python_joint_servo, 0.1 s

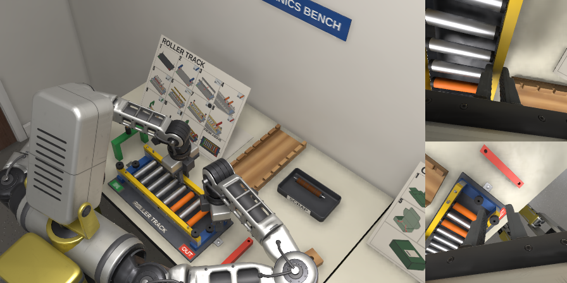R joints 111 59 -96 130 -74 93 -63, 325 -201 167, 0 0 -100, -73 -69 0, 32. L joints 99 15 -103 91 -83 78 -25, 441 8 79, 3 -1 -100, 98 -17 3, 13. Torso joints 363. Base. Camera -204 -545 1208, 55 37 -75, 57 -82 0
right.servo_j([1.942, 1.023, -1.673, 2.260, -1.287, 1.615, -1.095])
right.gripper.move(0.032)
left.servo_j([1.735, 0.253, -1.805, 1.590, -1.443, 1.361, -0.438])
left.gripper.move(0.013)
torso.move(0.363)
base.move(0.000, 0.000, 0.000)

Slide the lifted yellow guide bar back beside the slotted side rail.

left.servo_j([1.725, 0.243, -1.805, 1.563, -1.428, 1.370, -0.457])
left.gripper.move(0.007)
